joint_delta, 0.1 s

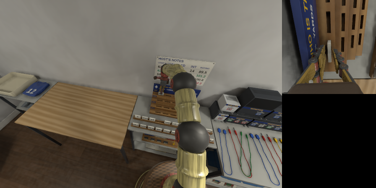R joints 6 47 16 58 0 57 101, 799 -80 188, 2 -1 -100, -96 29 -2, 20. Torso joints 281. Base. Camera 62 184 991, 67 -5 -74, -8 -100 0

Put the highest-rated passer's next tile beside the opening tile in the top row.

R509447505539501510491500 B500500500
